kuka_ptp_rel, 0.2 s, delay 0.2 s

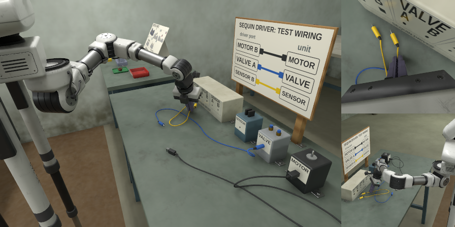R joints -55 104 98 116 103 81 78, 748 35 21, 30 24 -92, 62 -78 0, 3. Torso joints 588. Base. Camera 312 -751 484, 35 81 -48, 90 -42 -6

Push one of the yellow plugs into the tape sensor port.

PTP_REL {A1 1.13, A2 -0.03, A3 0.24, A4 0.40, A5 0.09, A6 0.54, A7 -1.90}
GRIP(19.6)
